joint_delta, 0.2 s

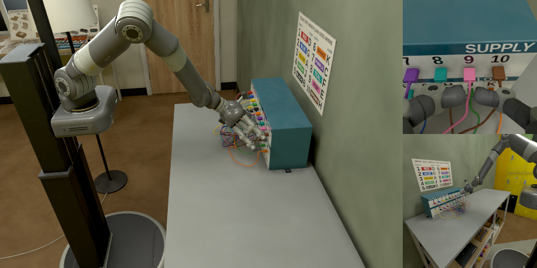R joints 33 49 35 117 30 -41 65, 747 -28 168, 79 -3 -61, -8 -99 -6, 8, tips 0 -17 158, 30 119 162, 0 14 160, -30 119 162. Torso joints 889. Base. Camera 477 -1133 893, 3 83 -55, 100 -7 -5

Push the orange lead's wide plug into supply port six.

R496513496487497500498499t500500500i500506494m500500500r500505495 B500500500
